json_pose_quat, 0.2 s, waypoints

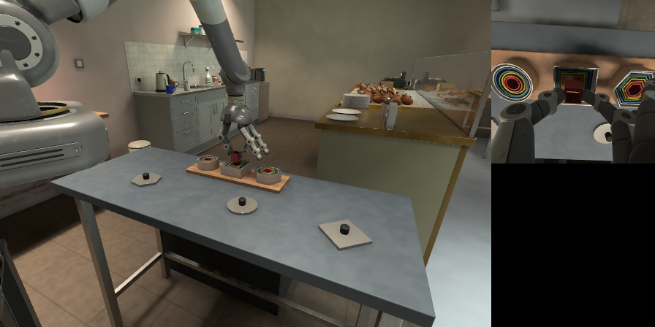R 629 173 955, 0 0 -100, 41 -91 0, 25, tips 0 -25 176, 30 115 165, 0 24 178, -30 111 168. Base. Camera 77 -549 1271, 59 71 -38, 77 -64 0
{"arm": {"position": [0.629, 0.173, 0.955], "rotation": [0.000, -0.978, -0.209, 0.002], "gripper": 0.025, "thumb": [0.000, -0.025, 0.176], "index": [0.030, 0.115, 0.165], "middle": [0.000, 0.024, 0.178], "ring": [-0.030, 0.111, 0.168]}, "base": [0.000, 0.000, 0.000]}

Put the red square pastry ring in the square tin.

{"arm": {"position": [0.630, 0.173, 0.955], "rotation": [0.000, -0.978, -0.208, 0.001], "gripper": 0.011, "thumb": [0.000, -0.022, 0.175], "index": [0.030, 0.117, 0.163], "middle": [0.000, 0.018, 0.176], "ring": [-0.030, 0.112, 0.167]}}
